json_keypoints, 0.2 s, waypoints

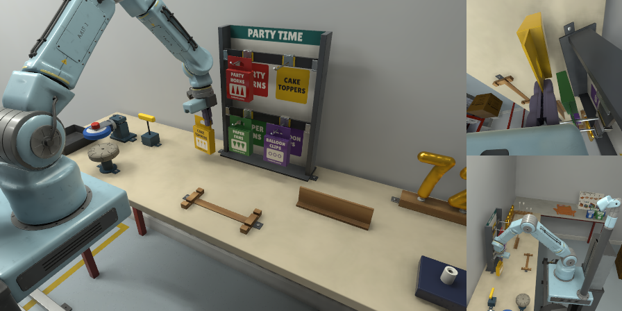R 575 -76 157, -3 -17 -99, 98 -18 0, 1. Camera -190 -647 598, 73 45 -52, 52 -86 -3
{"arm": {"points": [579.5, -55.4, 275.6, 565.0, -73.6, 157.4, 585.7, -77.5, 157.3]}}

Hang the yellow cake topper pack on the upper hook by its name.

{"arm": {"points": [539.4, -99.1, 326.6, 525.5, -118.7, 208.6, 545.2, -122.2, 208.5]}}
